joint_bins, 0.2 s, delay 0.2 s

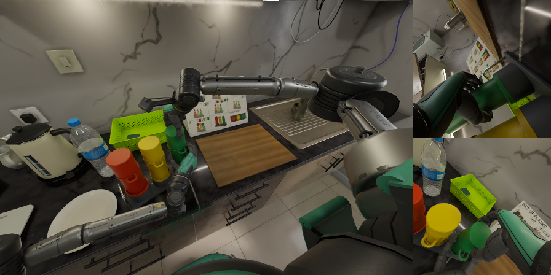R joints 97 46 -92 113 62 -69 61, 495 -81 228, -1 1 -100, 98 22 -1, 61, tips 16 10 124, 24 86 125, 6 86 125, -10 43 56, -22 42 51. L joints 55 21 -98 102 -41 -63 14, 490 -81 115, 97 21 -8, -21 98 1, 61, tips 15 -9 124, 21 -86 125, 4 -86 125, -13 -86 122, -27 -86 109. Torso joints 345. Base. Head -23 40. Camera 94 -33 549, 68 -30 -67, -39 -92 1

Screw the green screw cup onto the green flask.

132 100 126 106 139 80 196 122 128 128 128 128 128 128 128 127 128 128 128 128 128 128 128 129 129 129 131 130 127 126 122 128 129 128 128 128 128 128 129 128 128 128 128 128 129 128 125 128 128 128 128 128
